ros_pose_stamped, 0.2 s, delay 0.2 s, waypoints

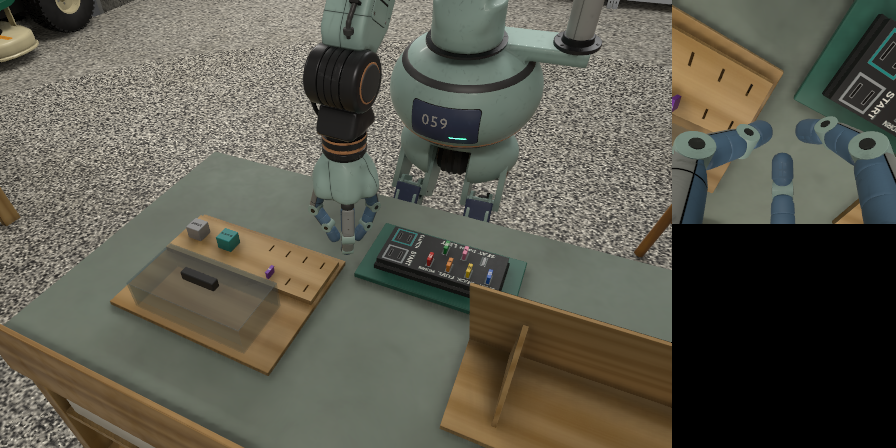R 495 -28 845, 3 1 -100, 2 100 1, 23, tips 0 -19 146, 17 9 147, -17 8 146. Base. Camera 1005 218 1354, -68 -35 -65, -43 90 -4
pose: {position: {x: 0.4954, y: -0.0278, z: 0.8453}, orientation: {x: 0.009, y: 1.000, z: 0.005, w: 0.016}}
gripper: {position: 0.0226}
thumb: {thumb_x: 0.0000, thumb_y: -0.0192, thumb_z: 0.1464}
index: {index_x: 0.0173, index_y: 0.0091, index_z: 0.1466}
middle: {middle_x: -0.0172, middle_y: 0.0084, middle_z: 0.1460}
base: {forward: 0.0000, left: 0.0000, turn_left: 0.000}

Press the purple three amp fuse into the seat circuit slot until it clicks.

pose: {position: {x: 0.5353, y: -0.1074, z: 0.8310}, orientation: {x: 0.004, y: 1.000, z: 0.005, w: -0.002}}
gripper: {position: 0.0223}
thumb: {thumb_x: 0.0000, thumb_y: -0.0199, thumb_z: 0.1464}
index: {index_x: 0.0163, index_y: 0.0091, index_z: 0.1466}
middle: {middle_x: -0.0173, middle_y: 0.0083, middle_z: 0.1462}
base: {forward: -0.0005, left: 0.0004, turn_left: 0.000}
